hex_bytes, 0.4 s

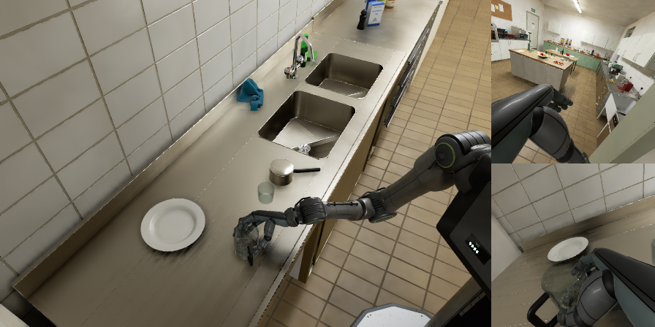R -12 1010 627, -59 59 -55, -68 0 73, 74, tips 18 11 148, 25 103 149, 4 104 149, -15 101 145, -33 100 130. L 381 476 -84, -75 66 1, 0 -1 100, 114, tips 18 13 147, 25 -124 148, 5 -124 149, -15 -125 145, -33 -123 122. Camera 1066, -1 71 70, 100 2 0

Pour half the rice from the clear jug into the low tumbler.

98587D6489197F57387A78008008008008008008008008007FC7F28018008008008007FF7FF800800800000800800800800800800800800800800800800800800800
